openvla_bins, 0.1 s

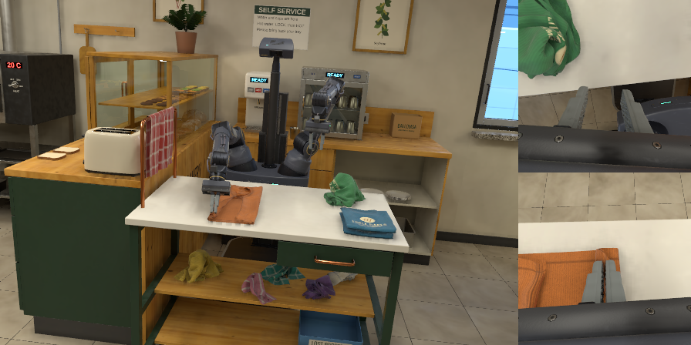R -180 150 1812, -7 91 -40, -100 -7 2, 3. L 269 -122 2157, -6 96 27, -95 -14 29, 40. Base. Camera 1452, 6 -96 -27

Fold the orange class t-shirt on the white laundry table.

131 128 128 128 128 128 10 128 128 128 128 128 128 93 128 128 128
